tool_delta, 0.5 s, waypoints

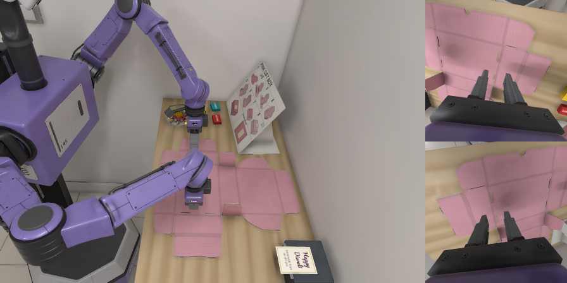R 14 736 530, 3 97 25, -4 -24 97, 35. L 3 737 775, 4 98 -19, -4 19 98, 35. Base. Camera 840, 6 68 73, 100 -10 0

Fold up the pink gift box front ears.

R586436555515504501500 L582564557490503502500 B500500500
